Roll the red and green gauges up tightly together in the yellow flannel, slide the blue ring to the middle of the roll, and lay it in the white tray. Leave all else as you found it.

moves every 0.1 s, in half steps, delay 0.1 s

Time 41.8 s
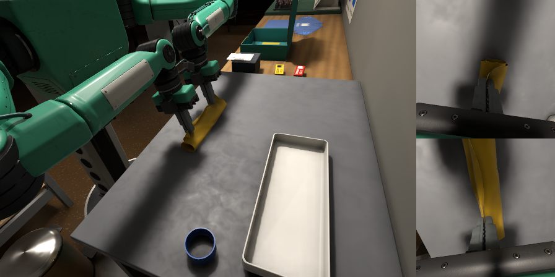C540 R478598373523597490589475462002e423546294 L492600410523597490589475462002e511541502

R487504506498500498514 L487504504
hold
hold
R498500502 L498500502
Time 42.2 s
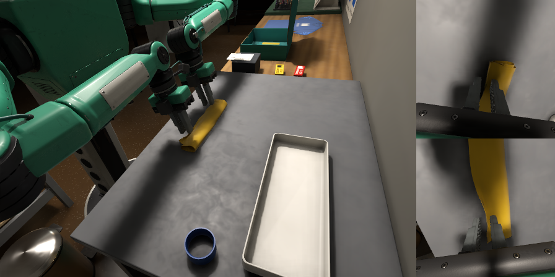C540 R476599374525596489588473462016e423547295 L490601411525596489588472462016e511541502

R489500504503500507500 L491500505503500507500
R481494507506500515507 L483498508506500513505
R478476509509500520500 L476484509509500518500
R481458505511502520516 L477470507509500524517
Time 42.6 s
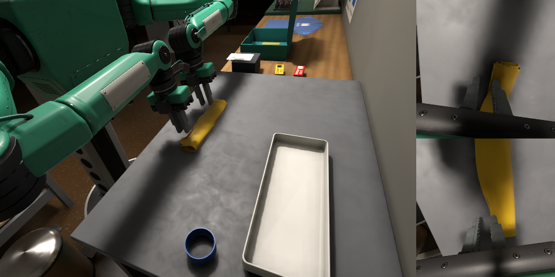C540 R473597375515599493590483461023e423546295 L487600412517598493590482461021e512541502

R492448483511514508500 L490454484502502527500
R502448458511528494507 L506448460496502526515
R507462440511538483500 L513466441490500525500
R510476433508542477507 L514488433487500522509
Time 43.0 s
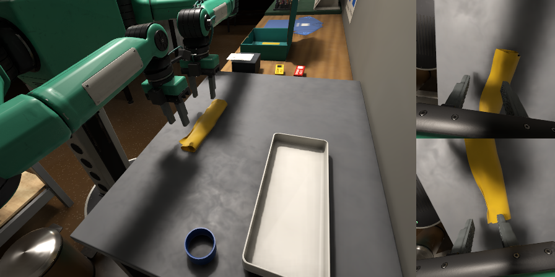C540 R472588369515599499584487447039e418543291 L488591406500600492592497461053e512539501

R512482433508544475500 L513500441487500518500
R510482433508544473506 L510500457488500514500
R510480435506544473500 L503500478
R510480435506542475507 L501498494
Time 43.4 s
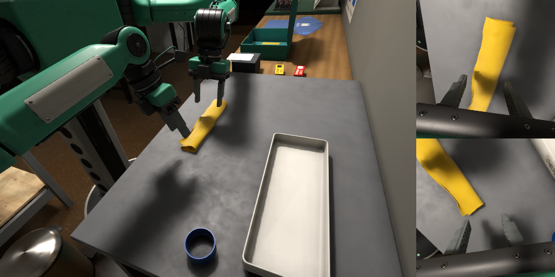C540 R476583352536593496554476419052e399543281 L491591395487598483592505461062e512544496

R510480433508542475500e438496481
R510484431508544473505
R510492431508544473500
R508500432508542475505
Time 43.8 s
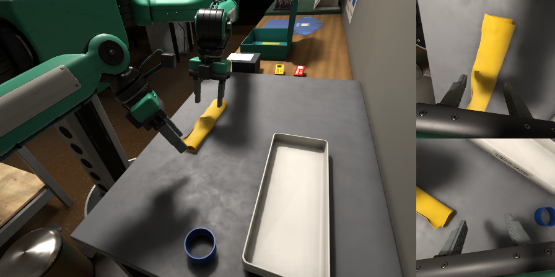C540 R478580338549586489523475406064e389543277 L491591395487598483592505461062e512543496

R508506430508542475500
R508508430506544473505
R508510430506544473500
R506510430508544475505
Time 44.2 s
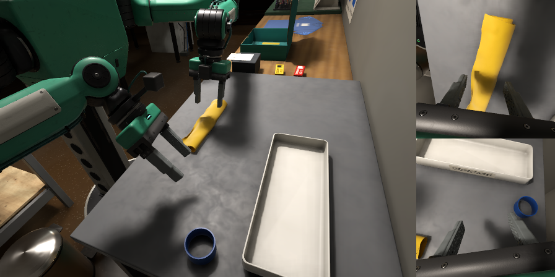C540 R481583320560575474482481403074e375548275 L491591394487598483592505461062e512543496

R506510432508542475500
R506508434506540475503
R505508442505536479500e488510500
R503506450505532481500e496506501
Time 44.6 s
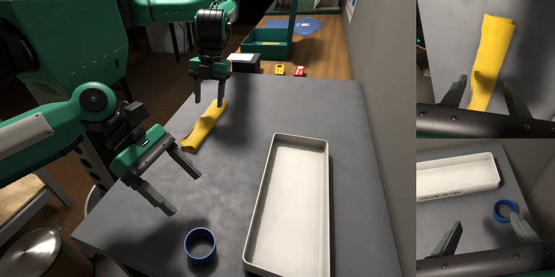C540 R483585307563567461454491412082e371550275 L491591394487598483592505461062e512543496

R502504458504526484500
R501504468504520488500
R500500484501512492500
R498498498500504498503
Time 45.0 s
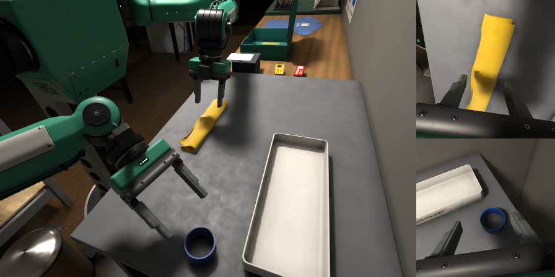C540 R483587298562562451438500422082e369552276 L491591394487598483592505461062e512543496

hold
hold
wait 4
R499498504
hold
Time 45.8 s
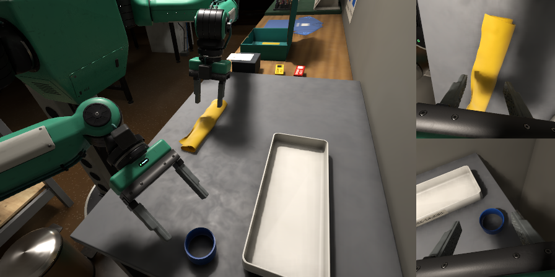C540 R483586298562562451438500422085e369552276 L491591394487598483592505461062e512543496

hold
R500498502
hold
R500500500498500500497 L498502502500500500505
R506516489 L495518503500500502500
R511536477500500500496 L493536505502500502500
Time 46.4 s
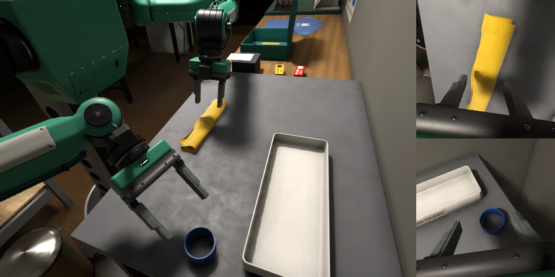C540 R484587298562562451438500422082e370552276 L491592394487598483592505461067e512544495

R516548474 L495544503502500502500
R516552476 L496544501e498516500
R513544484 L498538502e498514500
R509532493 L497524504500500500503
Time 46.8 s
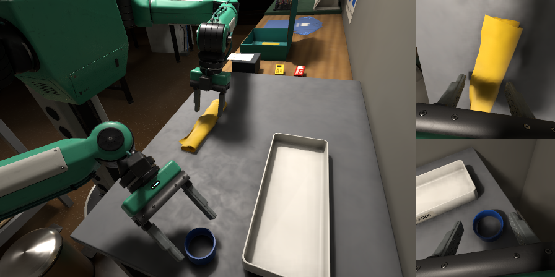C540 R487597292561562451438500422078e370555276 L490601395486598484592507461067e511548496

R504514499 L497512504
R500502502
hold
hold
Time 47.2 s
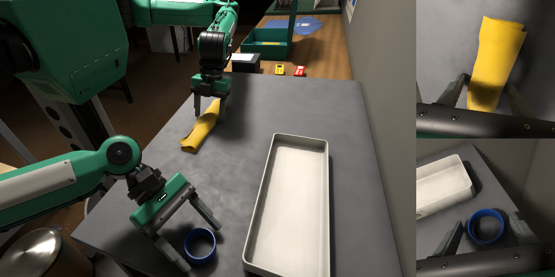C540 R488601291562562451438500422078e370557277 L490604395485598484592507460070e511550496

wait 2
R500498502500500500488 L500498502500500500475
R500498502500500500481 L502498500500500500467
L502500500
R498496502500500500460 L500500500498500500493
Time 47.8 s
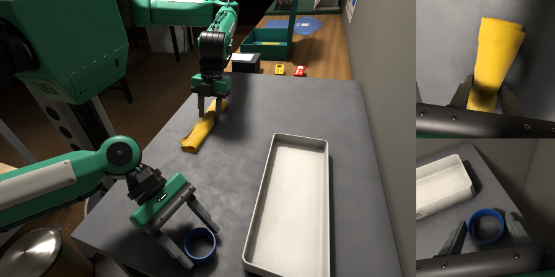C540 R489602291562562451438500422059e371557277 L490604395485598484592507461037e511550496

R498496502500500500460 L502500502
R500498502500500500490 L502500502500500500490
R500498502500500500490 L502502500500500500490
R499498504500500500490 L500502502500500500490
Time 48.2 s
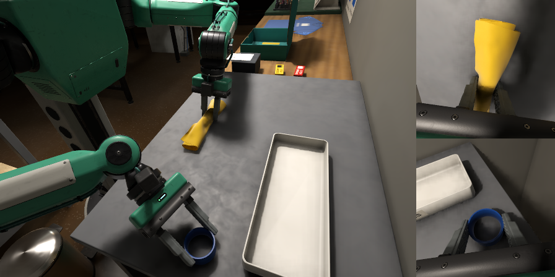C540 R488601291562562451438500422055e370557277 L490604394486598483592507461023e511550496

L502500502500500500490
L502500502500500500490
hold
hold
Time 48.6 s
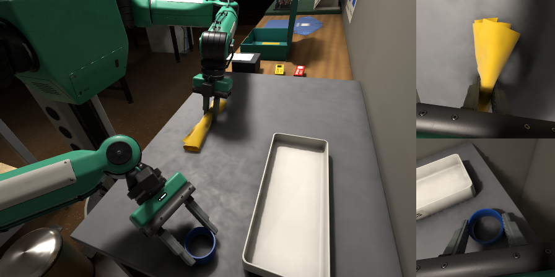C540 R488601291562562451438500422055e371557277 L491604394485598484592507460018e511550496

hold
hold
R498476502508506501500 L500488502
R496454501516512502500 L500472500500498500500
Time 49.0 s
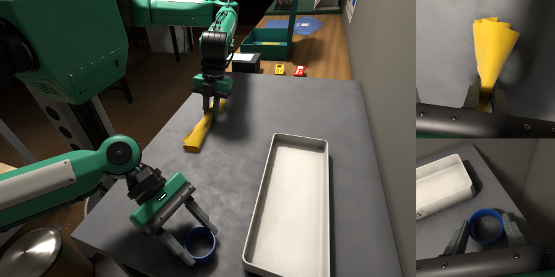C540 R488601291561563452438500422055e371557277 L491604394485598484592507461018e511549496

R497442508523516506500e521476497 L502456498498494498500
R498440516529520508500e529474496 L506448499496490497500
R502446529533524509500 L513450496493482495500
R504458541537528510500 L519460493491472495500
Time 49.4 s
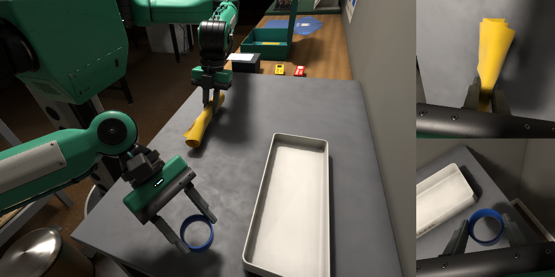C540 R488589293552574457427512433056e376552276 L492595394488597481594505466018e512545496

R508470554541530510500 L524470489491468495500
R511480562543530510500 L524480489491470493500
R512484567543530510500 L520484491491472493500
R512484567541530510500 L517486492493476495500
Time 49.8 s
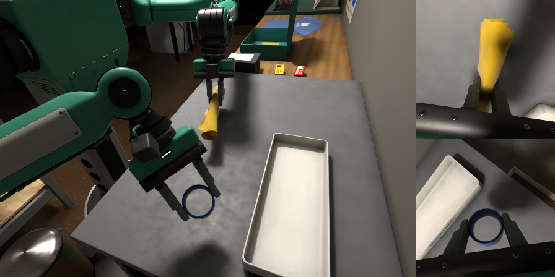C540 R490583305537589473413523457054e389553279 L498590391498596473599498488018e512543498

R511486564541530510500 L513488494493480495500
R511488562543530510500 L511490496495484495500
R511492560543530510500
R510498558541530508500 L500496500498498500500
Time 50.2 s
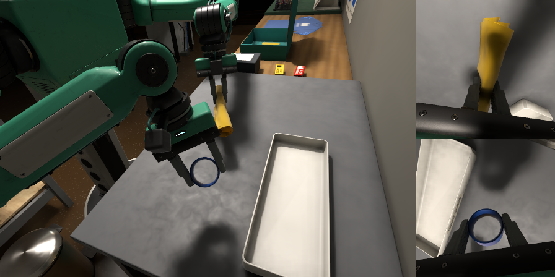C540 R493581319525597496404524486054e399555283 L501588390506595469600495502018e512543498

R508502556541530508500
R510500554543530510500
R510498552541528510500
R509500548539528508500
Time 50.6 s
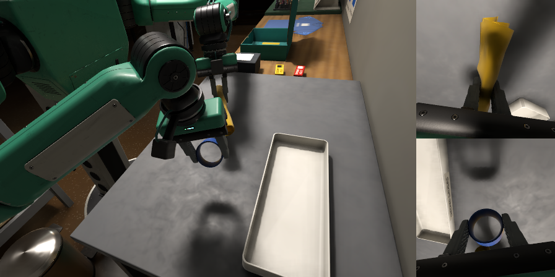C540 R495581331519596522402515516054e403561286 L501588389506595469600495503018e512543498

R508498542533524507500
R507498535529520506500
R506498529523516506500
R505498523516512502500
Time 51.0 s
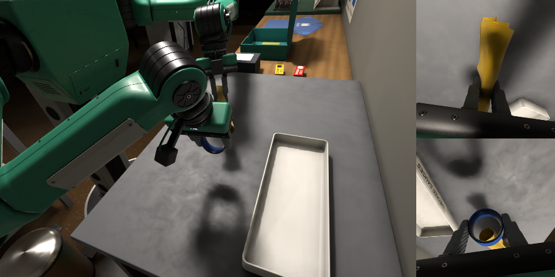C540 R497581339519590540406504534054e403565287 L501588389506595469600495503018e512543498

R502498514508508501500
hold
hold
hold
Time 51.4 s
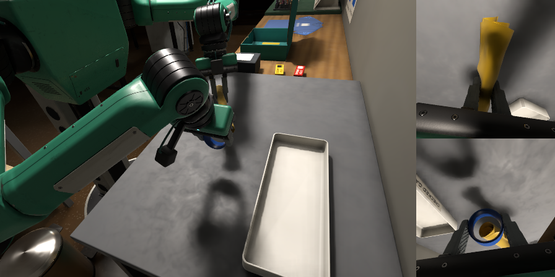C540 R497581342520587546408500540054e403567288 L501588389506595469600495503018e512543498

hold
hold
R498498500
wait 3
R498498502
hold
hold
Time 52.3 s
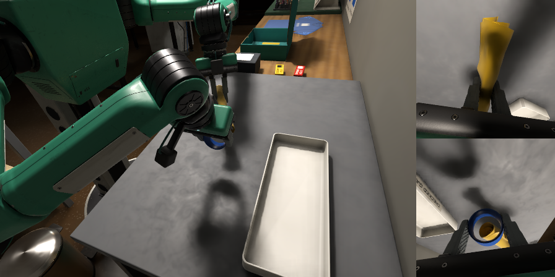C540 R497581342520587546408500540054e403567288 L501588389506595469600495503018e512543498

R498498500488504498500
R500498502476508496500
R498498514480508499500
R498498524
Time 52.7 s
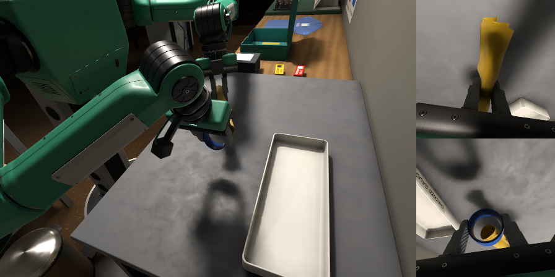C540 R497581343523591534410506543054e404564288 L501588389506595469600495503018e512543498

R500500528498502500500
R502500527
R509504520
R518508515502498500500
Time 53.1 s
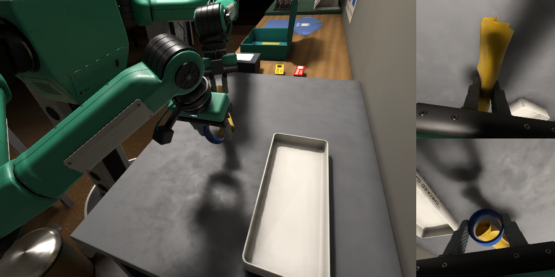C540 R498582348523592533410506544054e407565289 L501588389506595469600495503018e512543498

R523510511504494501500
R521510509506486499500
R517508511512478498500
R510504512516472500500
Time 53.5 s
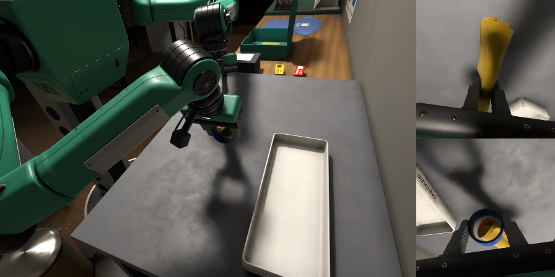C540 R503585350519589541406504535054e411567292 L501588389506595469600495503018e512543498

R506502515516468500500
R503500521516468498500
R500498524516470500500
R498498524514474500500
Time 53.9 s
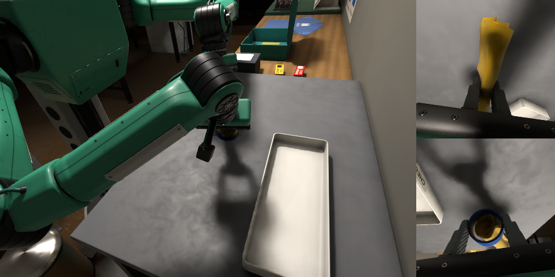C540 R504585354509584554401501515054e414569295 L501588389506595469600495503018e512543498

R498498516508484499500
hold
hold
hold
R496496514504492501500
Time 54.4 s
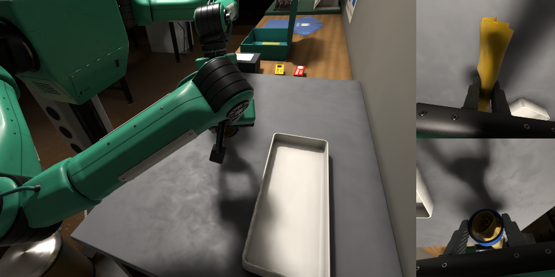C540 R504585356503581559400500505054e417570297 L501588389506595469600495503018e512543498

R494496527508484501500
R494498538506488501500
R496498542
R497498548
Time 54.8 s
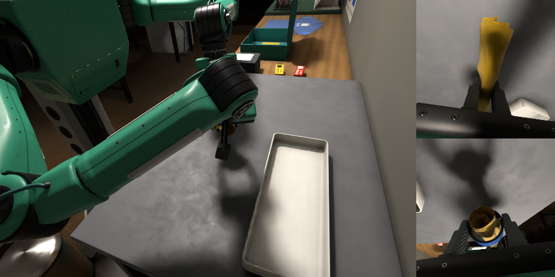C540 R503585362498579562400500497054e420571300 L501588389505595469600495503018e512543498

R498500552
R498500554
R498498552
R497498548
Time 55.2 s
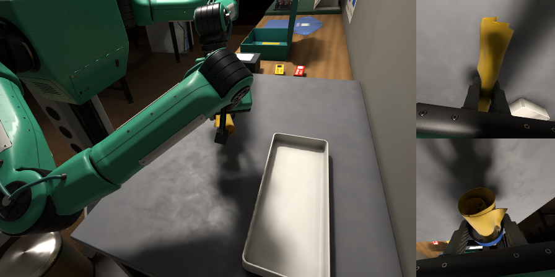C540 R503585372498579562400499497054e422572303 L501588390506595469600495503018e512543498

R497498544
R497498536
R498498528
R498498516
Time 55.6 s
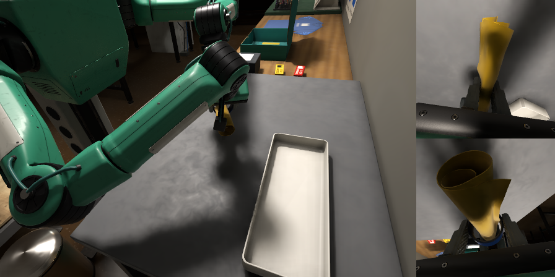C540 R503585382498579561400499497054e425573306 L501588390506595469600495503018e512543498

hold
hold
hold
hold
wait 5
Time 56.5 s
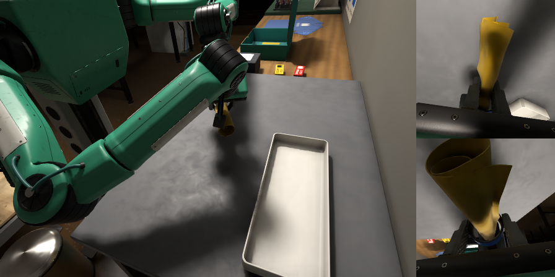C540 R502585384498579562400500497054e426573307 L501588390506595469600495503018e512543498

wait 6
R498498502500500498520
hold
R498498500500500500500
hold
R498494498
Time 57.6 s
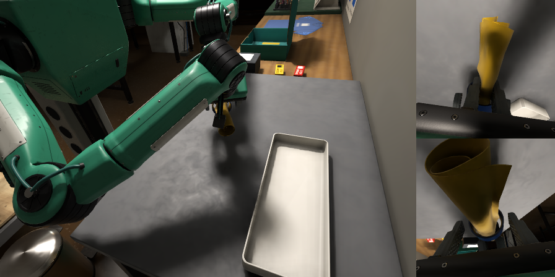C540 R502585384498579562400500497074e426574307 L501588390506595469600495503018e512543498

R498478484
R497460467
R495446455
R488442446
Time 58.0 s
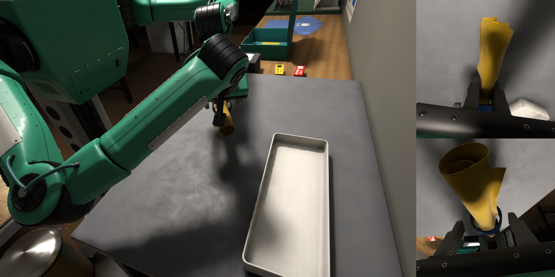C540 R503581380498579562400500497074e425571305 L501588390505595469600495503018e512543498

R475448436
R462460428 L502494500
R453470424 L511486494
R450478426 L522478485500500498500
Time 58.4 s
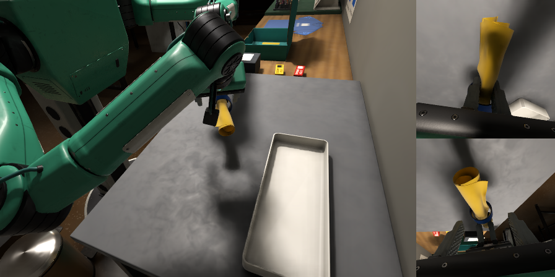C540 R497569363498578562400500497074e417565295 L501587389505595469600495503018e512542498

R452484432 L532476473501502496500e502482470
R459486439 L538476459499506496500e502484460
R465488450498500502500 L541482441497508493500e500492443
R473490466 L541490427498512490500e499494429
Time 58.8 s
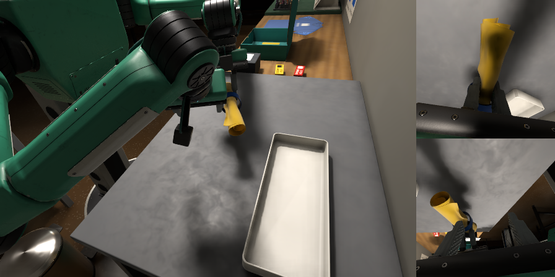C540 R489566349498578562400500497074e408563289 L508583383507595469600493501018e512539493

R486494484 L541494417498514486500e495494422
L542496411496516485500e492494420
L544498411496516485500e488494419
L544498411496516485500
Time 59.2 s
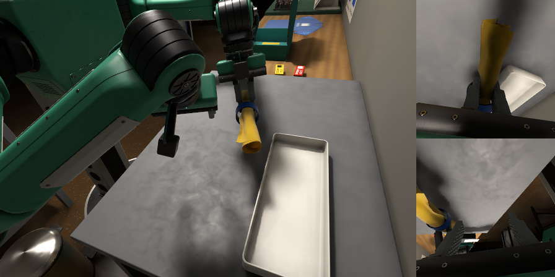C540 R485565344498579562400500497074e405562287 L518583365512594468598484490018e512538476

L542496411496516485500
L542496411496516485500
R498498502 L541496413496514485500
L539498415496514485500
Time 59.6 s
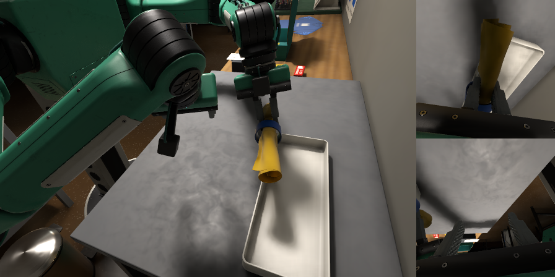C540 R485565344498579562400500497074e405562287 L529583346517592465594475478018e508537457

L536496424496514487500
L530496436496512489500
L524496447495510491500
L518498460497508491500
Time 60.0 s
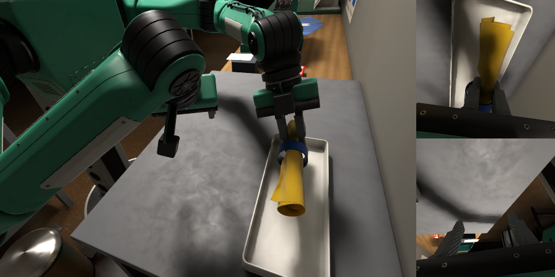C540 R485565344498579562400500497074e405562287 L538583327521590461588465469018e498537436

L509496479
hold
hold
hold
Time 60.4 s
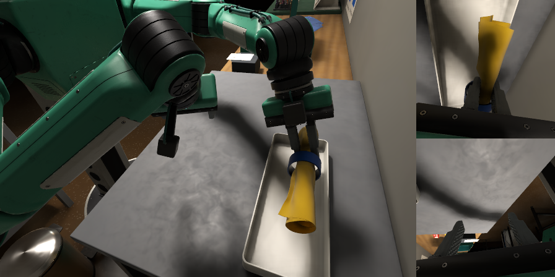C540 R485565344498579562400500497074e405562287 L540583322523589460586463466018e495537433

hold
hold
hold
L499496506
hold
